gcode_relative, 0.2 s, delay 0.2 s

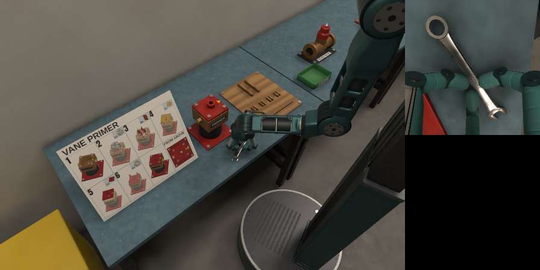R 346 10 -9, 0 0 -100, -53 85 0, 15, tips 0 -14 136, 15 9 136, -13 8 136. Base. Camera 96 670 950, 34 -52 -78, -85 -53 -2

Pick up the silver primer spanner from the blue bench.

G91 G1 X0.0 Y0.1 Z9.4 A0.0 B0.0 C0.0 S0.4
